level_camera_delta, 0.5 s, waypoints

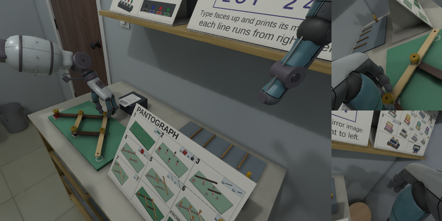R 192 87 174, 0 100 -1, 100 0 7, 119, tips 21 -14 152, 30 130 154, 6 130 155. L -273 542 726, -2 100 0, -93 -2 36, 27, tips 22 -34 154, 33 -82 154, 8 -81 154. Base. Camera 609, 3 58 81, 100 -6 0

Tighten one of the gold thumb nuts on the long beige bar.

R500500500500500500500t500500500 L499500499501426498502t500500500i500500500m501499500 B500500500
